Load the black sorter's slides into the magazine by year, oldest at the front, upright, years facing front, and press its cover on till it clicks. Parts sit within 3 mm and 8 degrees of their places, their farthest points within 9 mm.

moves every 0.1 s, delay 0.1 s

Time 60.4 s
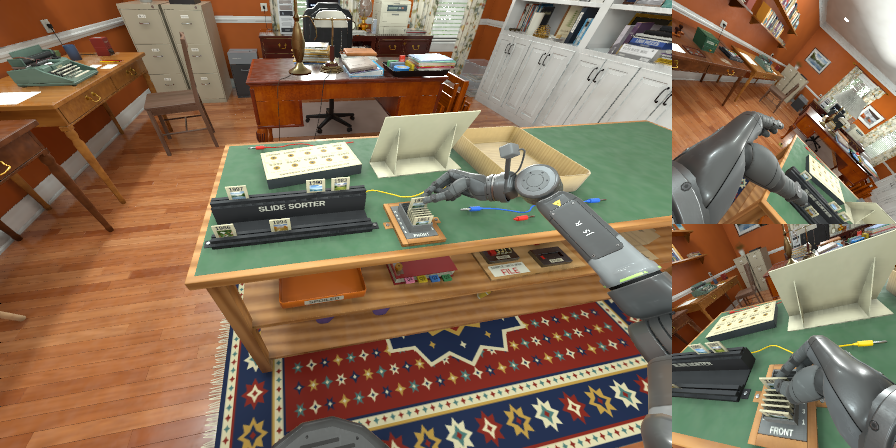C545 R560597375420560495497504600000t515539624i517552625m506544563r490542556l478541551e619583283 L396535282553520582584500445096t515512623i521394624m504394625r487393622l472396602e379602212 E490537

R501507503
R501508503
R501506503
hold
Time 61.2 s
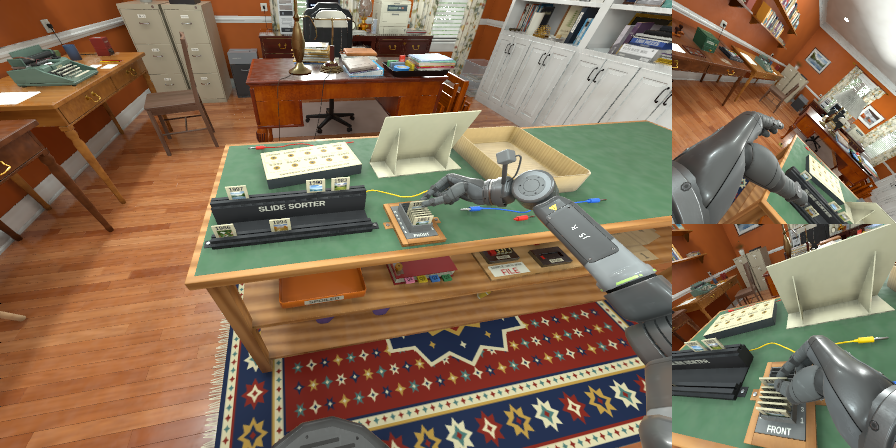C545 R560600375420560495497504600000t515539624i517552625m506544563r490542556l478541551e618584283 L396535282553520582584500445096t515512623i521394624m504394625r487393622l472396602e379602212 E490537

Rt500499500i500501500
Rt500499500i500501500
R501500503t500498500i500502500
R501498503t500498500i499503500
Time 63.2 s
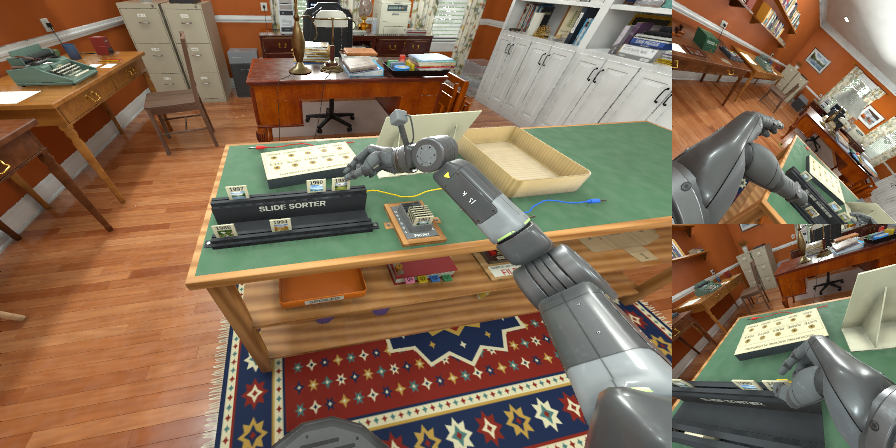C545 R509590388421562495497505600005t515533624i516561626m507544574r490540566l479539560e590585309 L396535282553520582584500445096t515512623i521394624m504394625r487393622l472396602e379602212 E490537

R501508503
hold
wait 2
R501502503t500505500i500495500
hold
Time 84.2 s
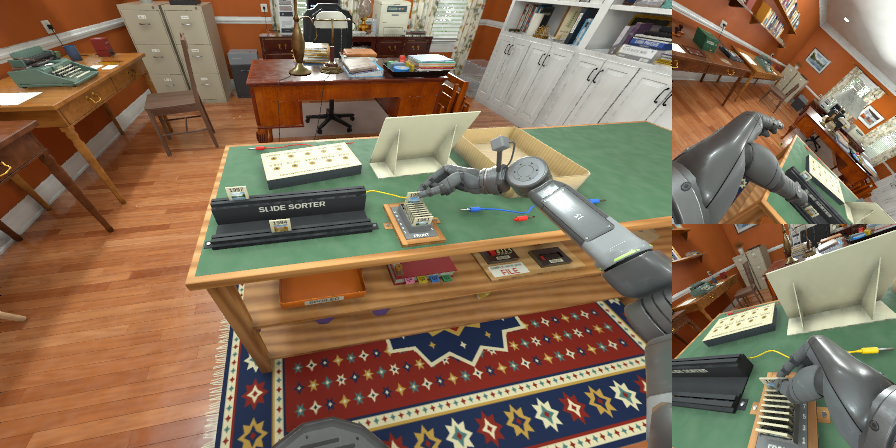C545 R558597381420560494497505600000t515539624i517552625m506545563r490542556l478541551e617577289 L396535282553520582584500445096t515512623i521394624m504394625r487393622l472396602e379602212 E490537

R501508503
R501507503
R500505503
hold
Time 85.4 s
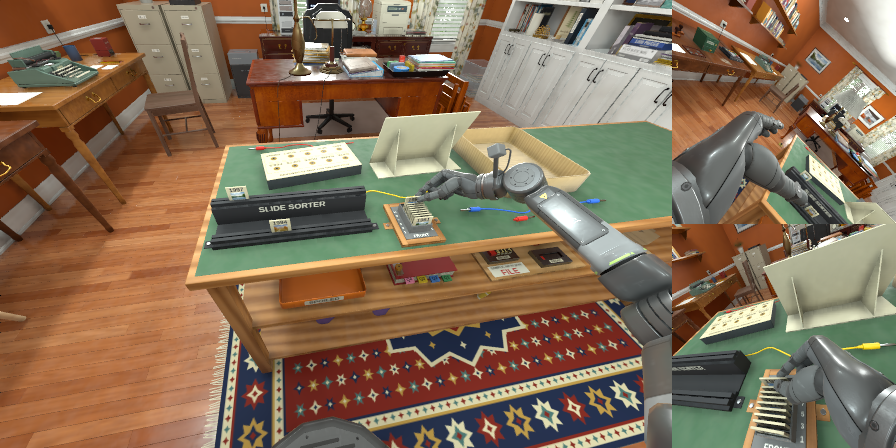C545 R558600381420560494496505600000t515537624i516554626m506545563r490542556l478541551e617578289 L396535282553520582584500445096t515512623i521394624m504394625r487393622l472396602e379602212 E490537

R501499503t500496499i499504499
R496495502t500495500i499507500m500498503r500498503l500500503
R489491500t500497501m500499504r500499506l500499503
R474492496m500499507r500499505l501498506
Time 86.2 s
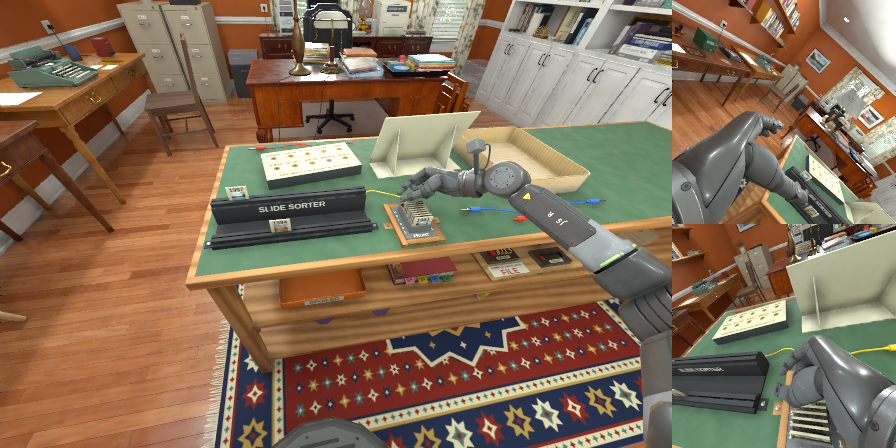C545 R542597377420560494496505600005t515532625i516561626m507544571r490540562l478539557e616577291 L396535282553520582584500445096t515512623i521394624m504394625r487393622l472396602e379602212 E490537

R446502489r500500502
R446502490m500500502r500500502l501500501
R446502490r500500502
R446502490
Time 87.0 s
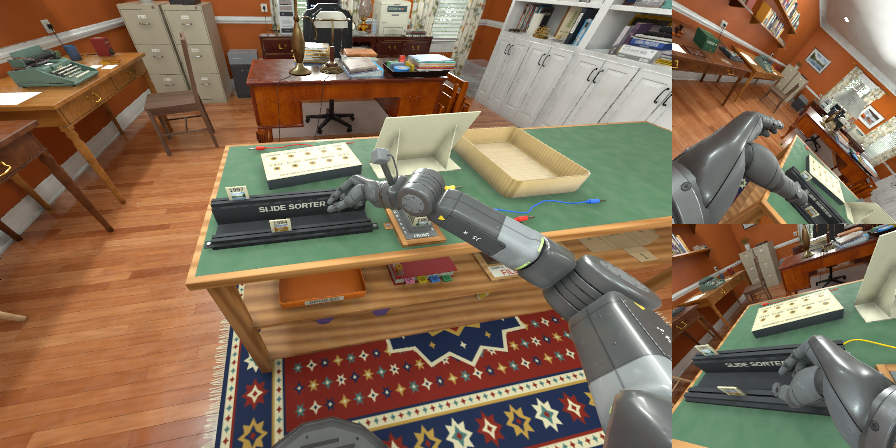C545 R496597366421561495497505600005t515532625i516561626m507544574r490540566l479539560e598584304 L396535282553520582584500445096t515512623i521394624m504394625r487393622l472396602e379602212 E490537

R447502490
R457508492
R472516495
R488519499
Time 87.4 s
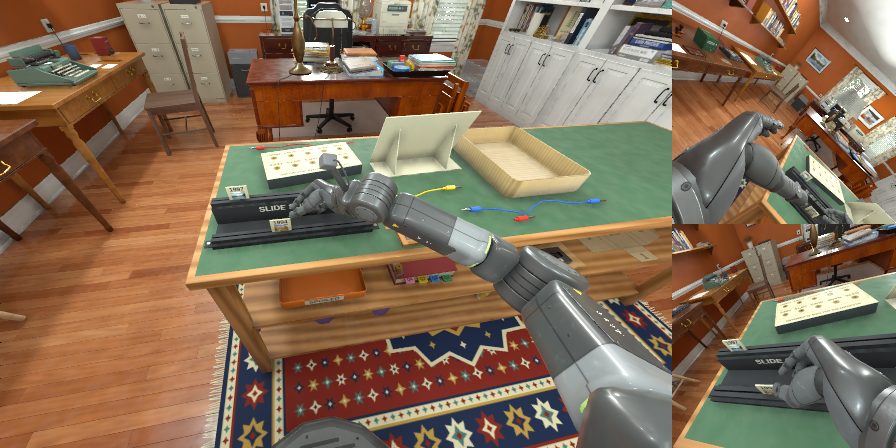C545 R475598361422562495497505600005t515532625i516561626m507544574r490540566l479539560e583588311 L396535282553520582584500445096t515512623i521394624m504394625r487393622l472396602e380602212 E490537

R496517501
R499511502
hold
hold
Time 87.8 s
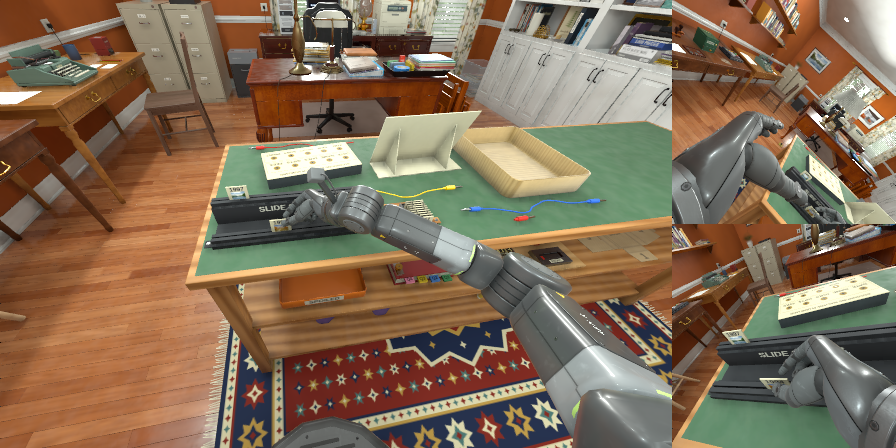C545 R471603360422562495497505600005t515532625i516561626m507544574r490540566l479539560e580592310 L396535282553520582584500445096t515512623i521394624m504394625r487393622l472396602e379602212 E490537

R501502502
Rt500502500i500499500
Rt500506500i501495500
R500503502
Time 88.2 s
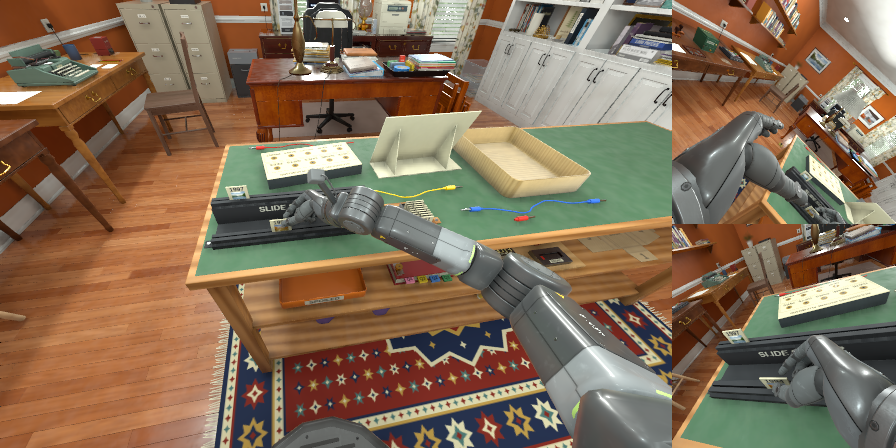C545 R472604360422562495497505600005t515533625i516561626m507544574r490540566l479539560e580592310 L396535282554520582584500445096t515512623i521394624m504394625r487393622l472396602e379602212 E490537

Rt500506500i501494500
Rt500506500i500495500
Ri500495500
Rt500505498i500495498m500500499r500500499
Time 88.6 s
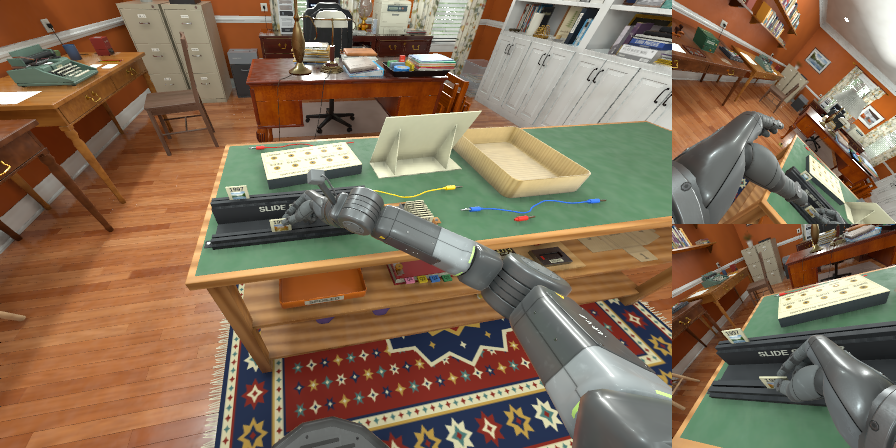C545 R472604360422562495497505600000t515539625i516555626m507544574r490540566l479539560e580592310 L396535282554520582584500445096t515512623i521394624m504394625r487393622l472396602e379602212 E490537

Rt501508496i502491496m500500497r500500497l500500497
Rt501510496i502492496
Ri501495497m500500497r500500497
R501500502m500500497r500500497l501501498
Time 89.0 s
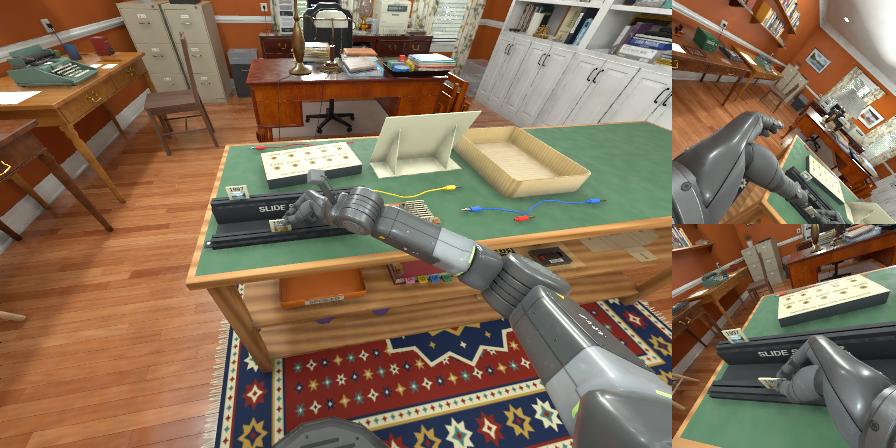C545 R472604360422562495497505600000t515539625i517552626m507544572r490540563l479539557e580592310 L396535282554520582584500445096t515512623i521394624m504394625r487393622l472396602e379602212 E490537

R501492502t501509497i501493497m500500497l501501498
R501482502m500500497r500500497l501501498
R502474503t501507497i502491497m500500497l500500498
R506468504i501491497m500500497r500501497l500500498
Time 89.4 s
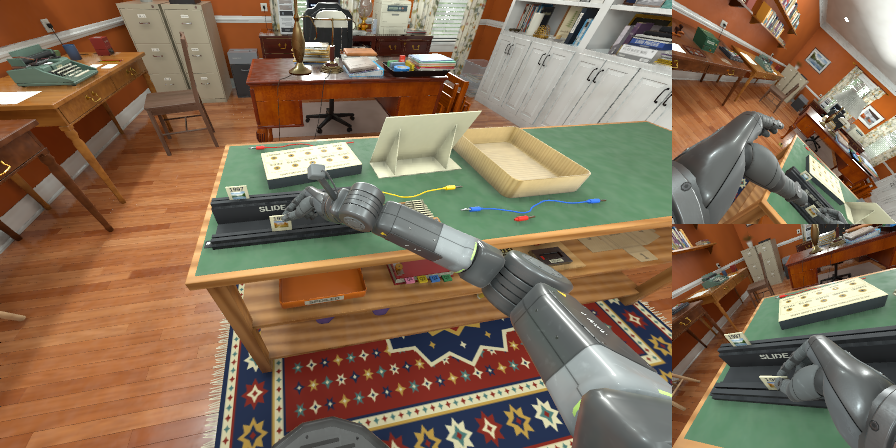C545 R472600360422562495497505600000t515541624i517554625m507544568r490540560l479540555e580590311 L396535282554520582584500445096t515512623i521394624m504394625r487393622l472396602e379602212 E490537

R522474508
R540487513m500500497r500501498l500501498
R552498516
R555501517
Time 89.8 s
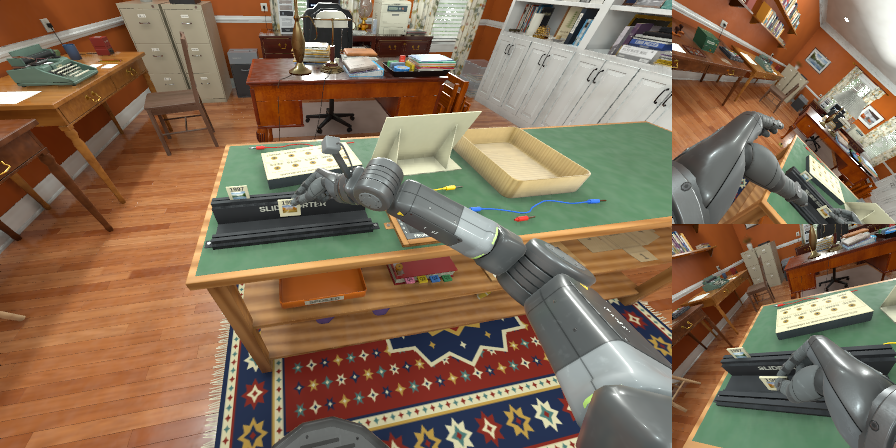C545 R481590363422562495497505600000t515540624i516554625m507544565r490541558l479541552e587584311 L396535282554520582584500445096t515512623i521394624m504394625r487393622l472396602e380602212 E490537

R555502517m500501499r500501499l500501499
R554502517
R555501518
R556502518r499501499
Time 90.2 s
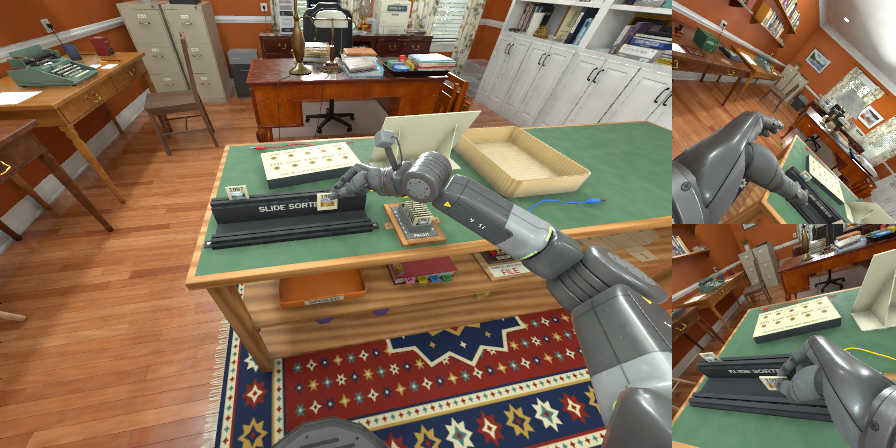C545 R503590369422562495497505600000t515540624i516554625m507545563r490542556l478542551e601580304 L396535282554520582584500445096t515512623i521394624m504394625r487393622l472396602e379602212 E490537

R556502517
R556501518
R556501518
R556502518
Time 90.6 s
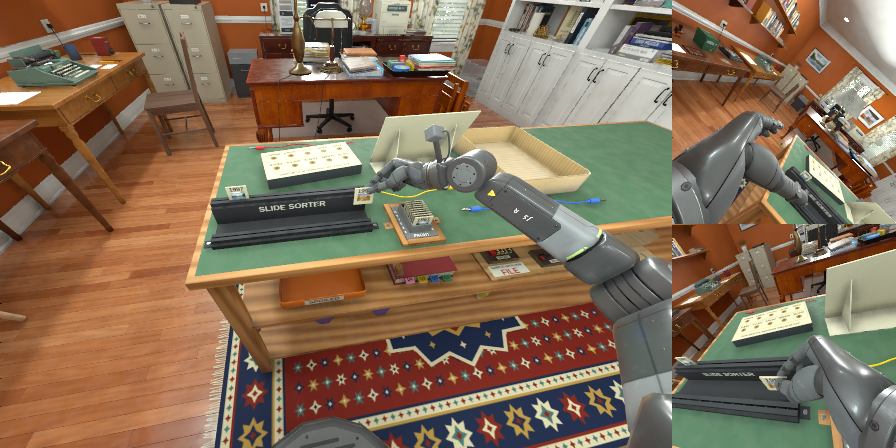C545 R526590375422562495497505600000t515540624i516554625m507545563r490543556l478542551e611576296 L396535282554520582584500445096t515512623i521394624m504394625r487393622l472396602e379602212 E490537

R556502518
R555501518
R546506515
R533512512
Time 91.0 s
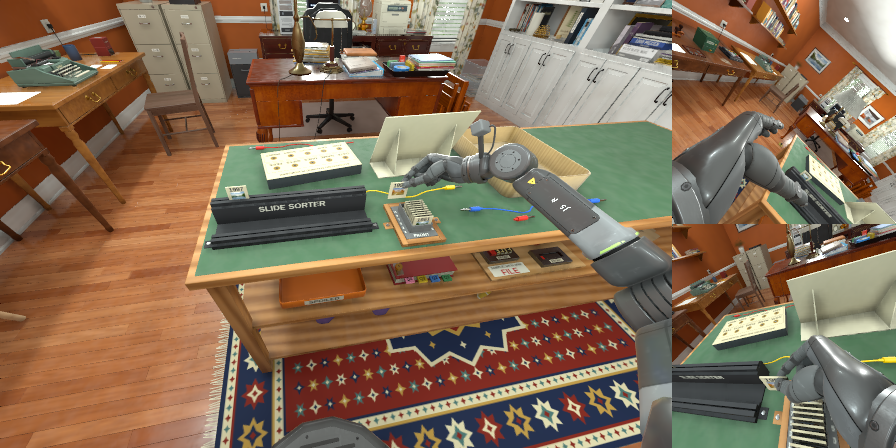C545 R549589382421562495497505600000t515540624i516554625m507545563r490543556l478542551e615575292 L396535282554520582584500445096t515512623i521394624m504394625r487393622l472396602e379602212 E490537

R518515508
R507514505
R502511503
hold
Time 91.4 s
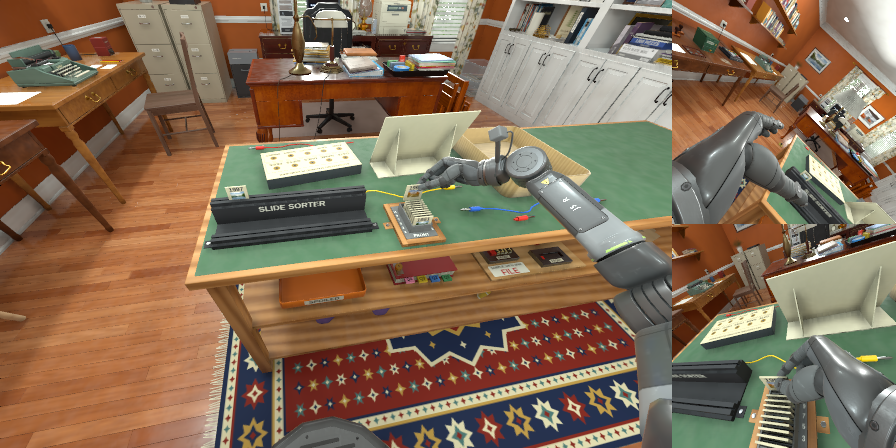C545 R558594384422562494497505600000t515540624i516554625m507545563r490543556l478542551e615576292 L396535282553520582584500445096t515512623i521394624m504394625r487393622l472396602e379602212 E490537

hold
hold
R500502502
R500502500501500500500
R501502498502500499500
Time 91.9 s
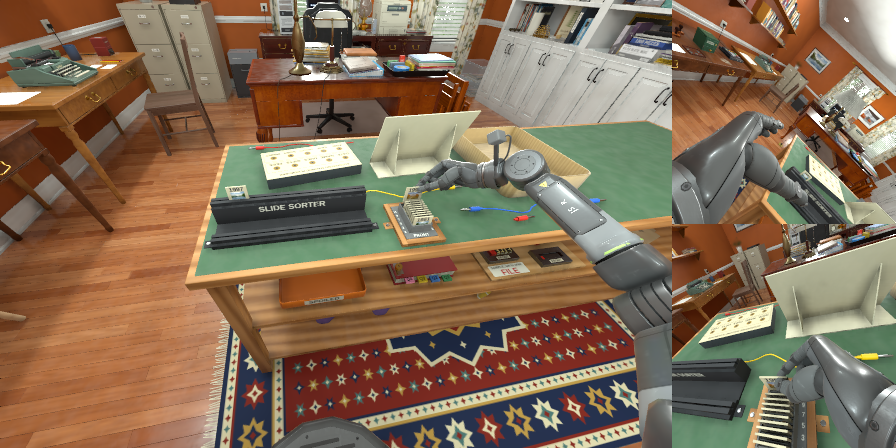C545 R558595384422562495497505600000t515540624i516554625m507545563r490543556l478542551e615577292 L396535282553520582584500445096t515512623i521394624m504394625r487393622l472396602e379602212 E490537

R501502498502500499500
R501504500
R501506502
R501508503
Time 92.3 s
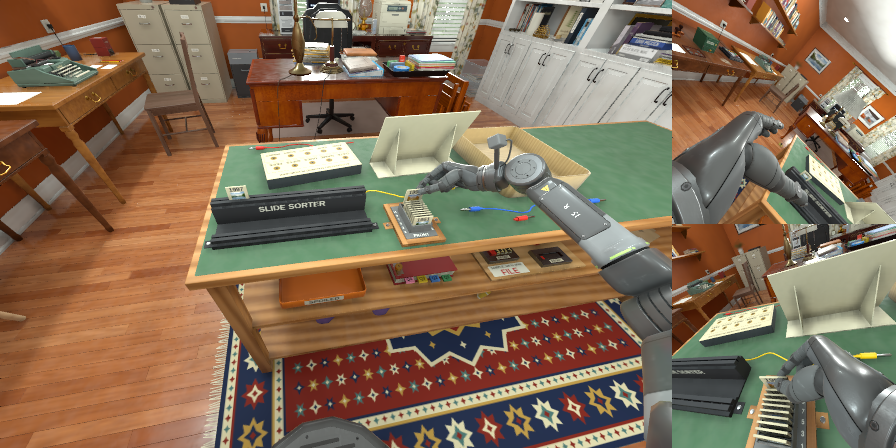C545 R558596383422563496497503600000t515540624i516554625m507545563r490543556l478542551e616577290 L396535282553520582584500445096t515512623i521394624m504394625r487393622l472396602e379602212 E490537

R501508503
R501508503
R501507503
R501506503
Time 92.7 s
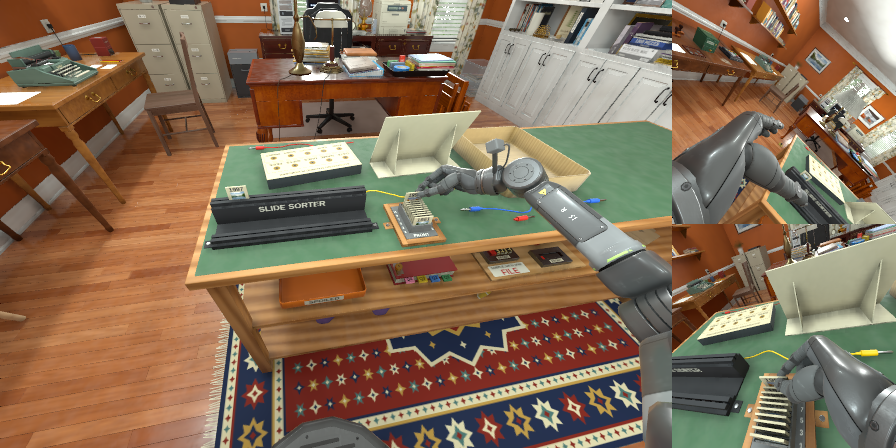C545 R558599383422563496497503600000t515540624i516554625m507545563r490543556l478542551e616578290 L396535282554520582584500445096t515512623i521394624m504394625r487393622l472396602e379602212 E490537

hold
hold
R500502503t500507498i501492497
Rt500503499i500497499
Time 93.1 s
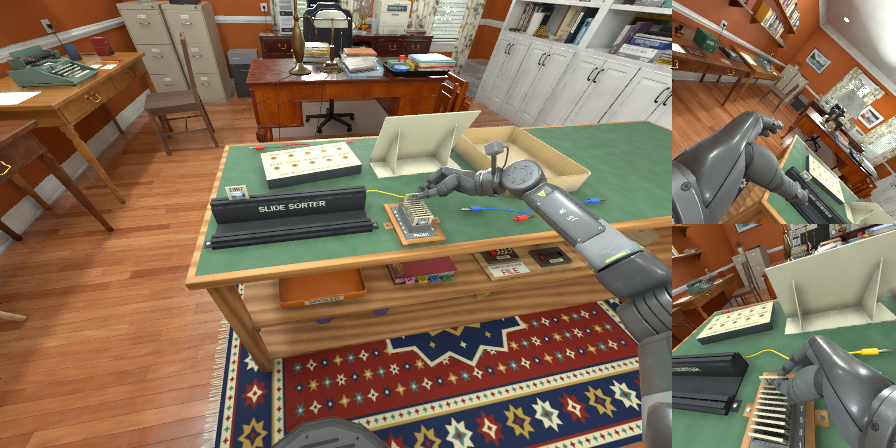C545 R558600383422563496497503600000t515540624i516554625m507545563r490543556l478542551e616578290 L396535282553520582584500445096t515512623i521394624m504394625r487393622l472396602e379602212 E490537

Rt500499500i500501500
R501502502
R501501502t500499500i500502500
R502498503t501498500i500502500
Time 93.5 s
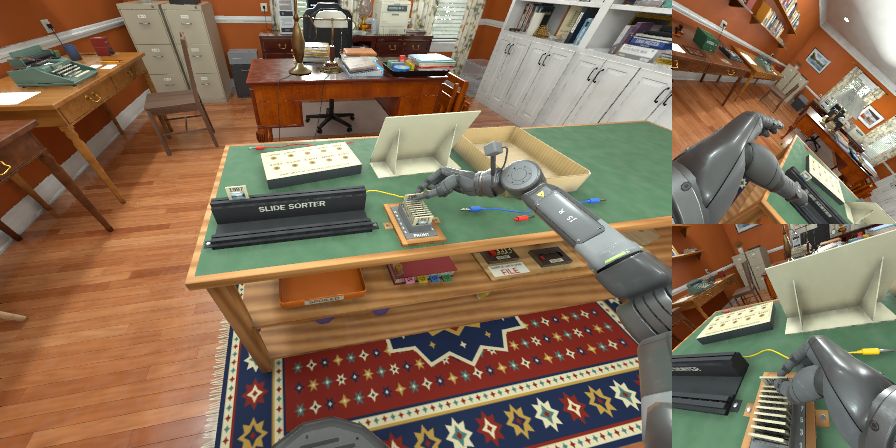C545 R558600383422563496497503600000t515539624i516555625m507545563r490543556l478542551e616578289 L396535282553520582584500445096t515512623i521394624m504394625r487393622l472396602e379602212 E490537

R501490503t500496500i499504500
R497482503t500495500i499505500m500499505r500500503l501498503
R481479501m500499504r500499503l500499503
R464482499m499499507r500498507l500499504
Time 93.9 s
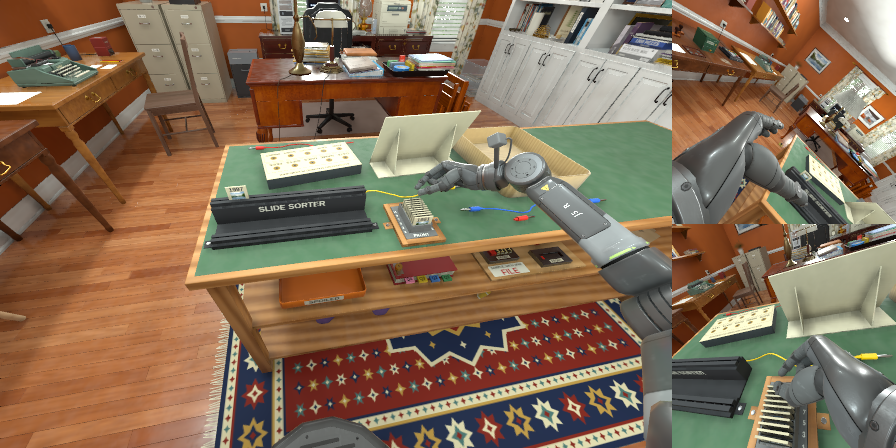C545 R557594383422563496497503600003t515534624i516560625m507544565r490542557l478541553e616577290 L396535282553520582584500445096t515512623i521394624m504394625r487393622l472396602e379602212 E490537

R451487498t500499500r500500504l500499502
R448490498t500499500m500501504r500500503l501498504
R447491498m500500502r500500502e498492506
R447492498m500500502r500500502l501499503
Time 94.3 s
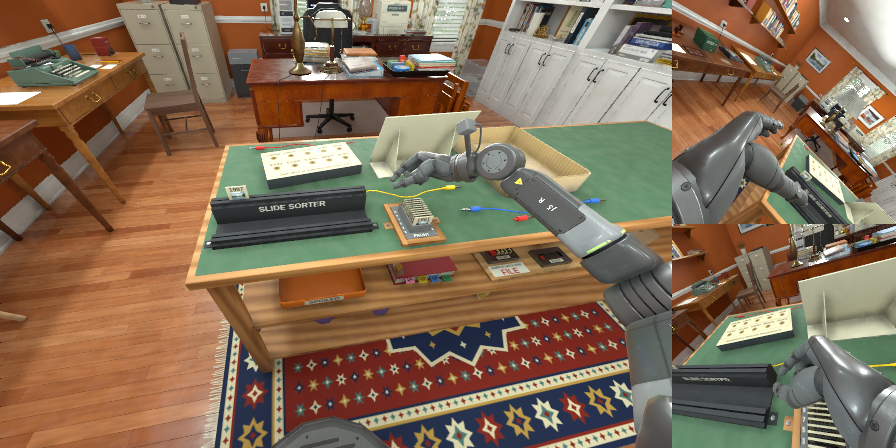C545 R537588381422563496497503600005t515533624i515561625m506544571r490541563l478539557e613576295 L396535282553520582584500445096t515512623i521394624m504394625r487393622l472396602e379602212 E490537

R447495499m500500502r500500502
R445497500500500501500m500500502r500500502
R446499501l500500501
R446500501r500499501
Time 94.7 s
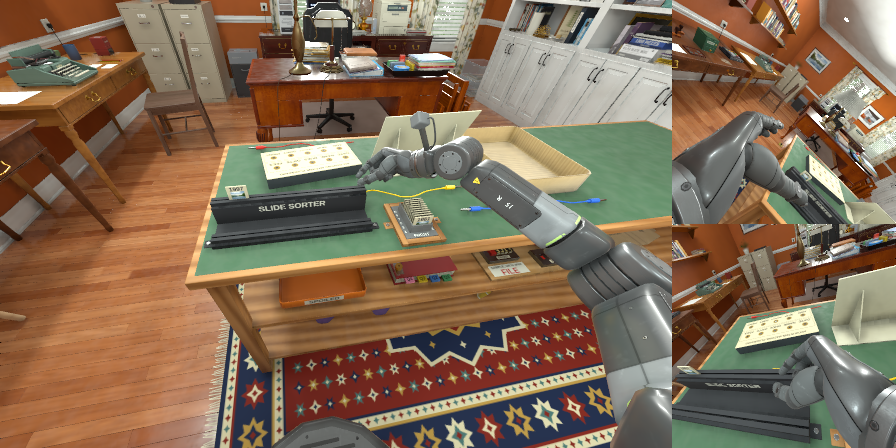C545 R514585379422562496497503600005t515533624i515561625m506544574r490541565l479539559e604576303 L396535282553520582584500445096t515512623i521394624m504394625r487393622l472396602e379602212 E490537

R446501501
R445501501
R446501501499500500500
R446501501
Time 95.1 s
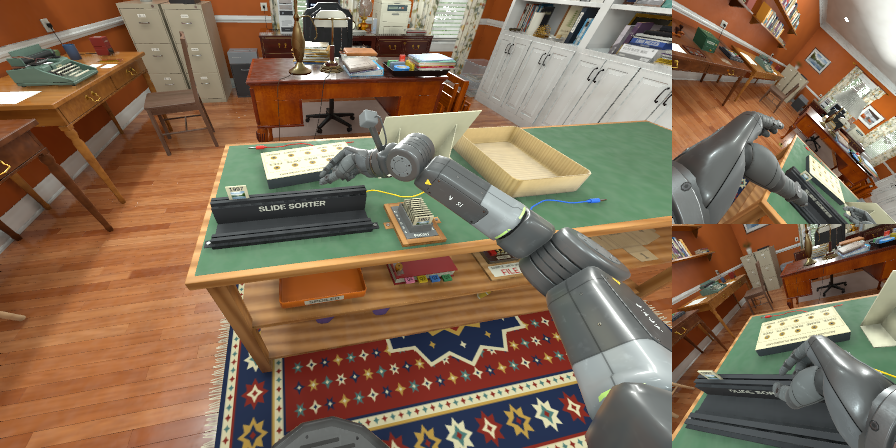C545 R491585378422562496497503600005t515533624i515561625m506543574r490540566l478539560e591578311 L396535282553520582584500445096t515512623i521394624m504394625r487393622l472396602e379602212 E490537

R446501501
R446502501
R446501501
R445501501
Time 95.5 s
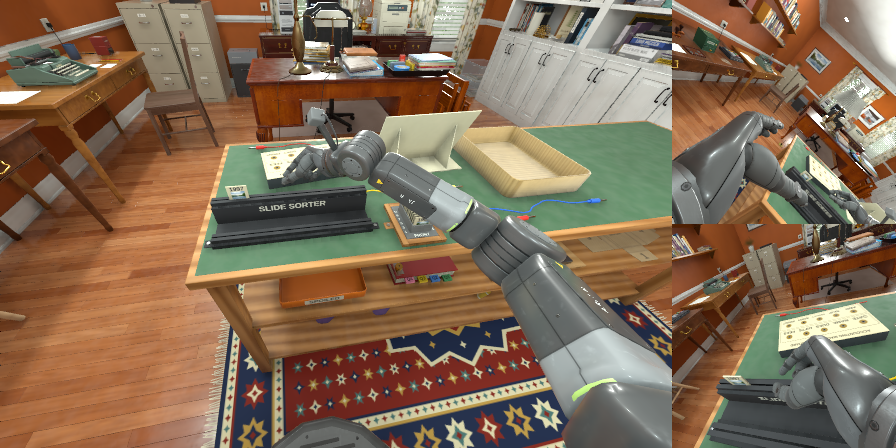C545 R468585377422562495497504600005t515533624i515561625m506543574r490540566l478539560e573578318 L396535282553520582584500445096t515512623i521394624m504394625r487393622l472396602e379602212 E490537

R446501501
R450502502500500501500
R463510502
R479517502
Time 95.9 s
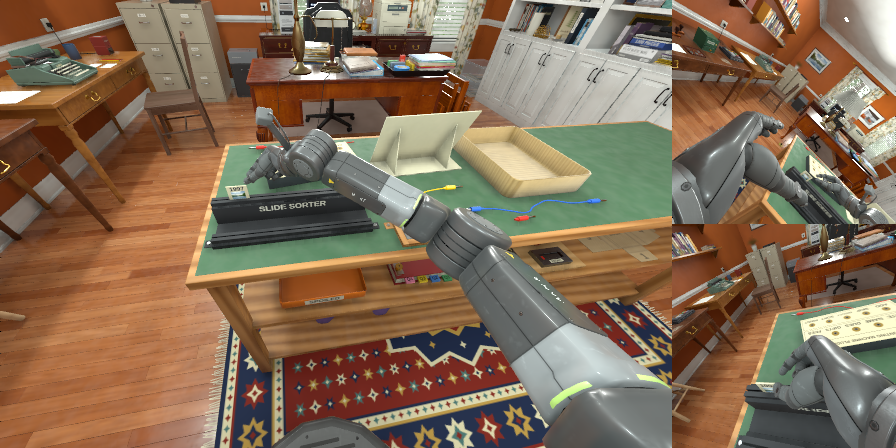C545 R447585377421562495496504600005t515533624i515561625m506543574r490540566l478539560e554576321 L396535282553520582584500445096t515512623i521394624m504394625r487393622l472396602e380602212 E490537

R491518502
R498515503
R500509503
hold
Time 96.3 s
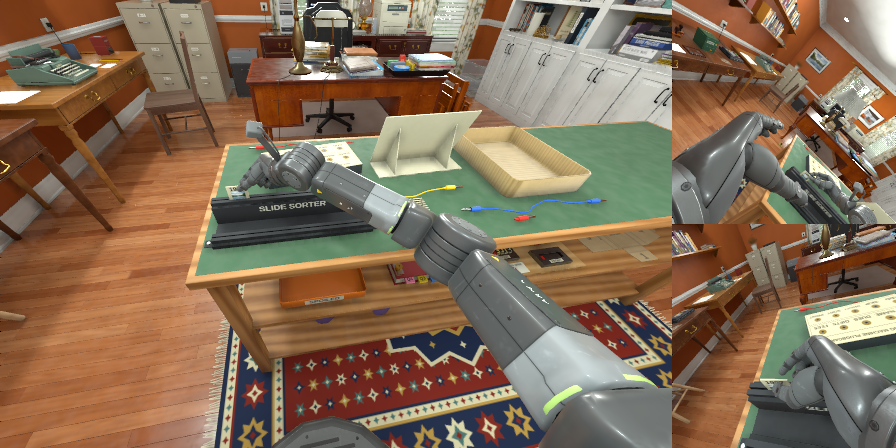C545 R443591377421562495497504600005t515533624i515561625m506543574r490540566l478539560e549579320 L396535282554520582584500445096t515512623i521394624m504394625r487393622l472396602e379602212 E490537

R499502502
hold
Rt500502500i500497500
R500502503t500504500i500495500
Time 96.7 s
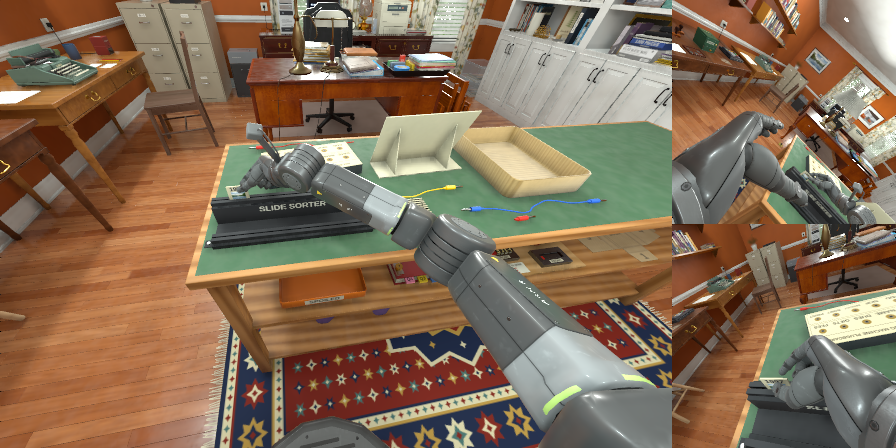C545 R443591377421562495497504600005t515533624i515561625m506543574r490540566l478539560e549579320 L396535282554520582584500445096t515512623i521394624m504394625r487393622l472396602e379602212 E490537

R500503503i501495500
Rt500504500i501494500
Rt500504500i501495500
Ri500495499
